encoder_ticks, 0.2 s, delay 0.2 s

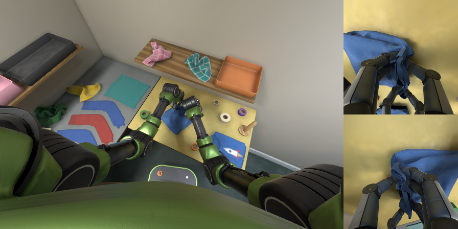R joints -24 8 89 -29 -77 -116, 532 -61 43, -3 11 -99, -80 59 9, 0, tips 0 -7 142, 12 6 144, -12 5 144. L joints -17 18 76 16 -64 158, 586 32 47, -12 0 -99, 79 -61 -10, 1, tips 0 8 141, 12 -11 144, -12 -9 144. Torso joints 670. Base. Camera 97 8 876, 45 6 -89, 13 -99 0
1776,2144,3056,1717,1173,725,0,0,-7,142,12,6,144,-12,5,144,1853,2256,2915,2232,1322,3844,1,0,8,141,12,-11,144,-12,-9,144,670,0,0,2048

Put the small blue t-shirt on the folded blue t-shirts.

1781,2147,3035,1717,1192,730,0,0,6,136,12,-4,140,-12,-3,141,1853,2256,2915,2232,1322,3844,0,0,-5,135,12,2,139,-12,2,140,670,0,0,2048
